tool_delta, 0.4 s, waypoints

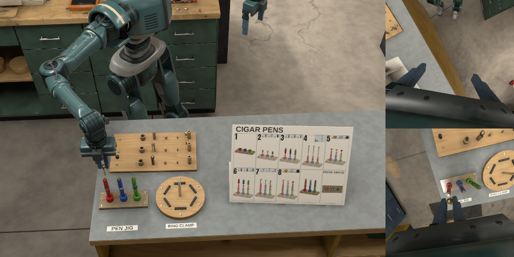R -322 1229 964, 1 100 1, 100 -1 3, 14. L 225 1066 1538, 0 100 0, 58 0 81, 110. Base. Camera 1441, -1 74 68, 100 1 0

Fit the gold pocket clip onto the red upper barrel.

R491496512501499499497 L500500500 B500500500
